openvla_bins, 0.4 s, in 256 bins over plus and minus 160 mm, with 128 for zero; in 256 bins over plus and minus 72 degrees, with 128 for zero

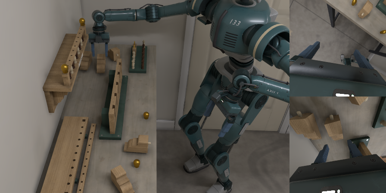R -250 -237 1804, -1 90 43, 100 0 3, 60. L 268 103 1241, -35 79 50, -31 -61 73, 110. Base. Camera 1094, 2 -77 -64

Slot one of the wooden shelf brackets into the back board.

128 132 136 128 127 128 140 128 128 128 128 128 128 255 128 128 128
